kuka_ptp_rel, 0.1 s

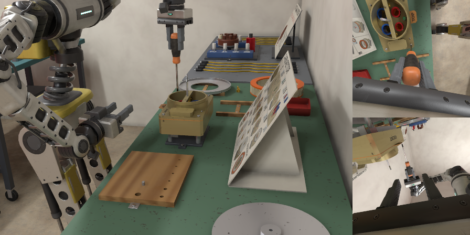R joints 62 75 -126 113 -150 -60 8, 267 -158 151, 25 96 15, -97 25 -1, 48. L joints 133 31 -123 115 -59 70 136, 369 111 280, 0 0 -100, -92 38 0, 29. Torso joints 471. Base. Camera 694 -1163 529, -24 90 -36, 97 24 -4

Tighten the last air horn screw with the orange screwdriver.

R: PTP_REL {A1 0.01, A2 -0.04, A3 0.01, A4 -0.06, A5 0.02, A6 -0.02, A7 0.05}
L: PTP_REL {A1 -0.23, A2 -0.13, A3 -0.11, A4 -0.06, A5 -0.17, A6 -0.21, A7 0.04}
L: GRIP(14.0)
